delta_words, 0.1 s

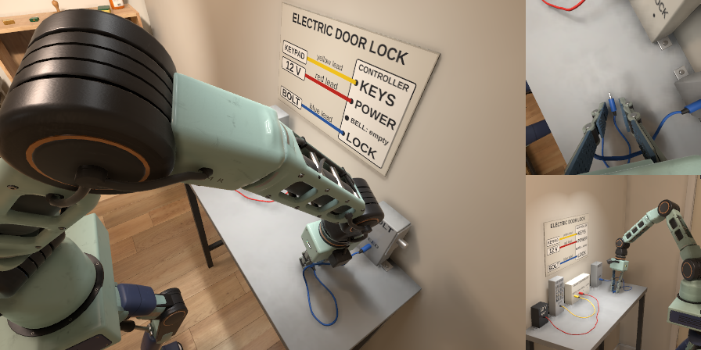R 123 591 320, -7 98 20, 94 0 33, 28. Base. Camera 615, 0 69 72, 100 0 0

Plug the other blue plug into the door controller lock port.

R down 2 tipaway 0 close 10 B500500500
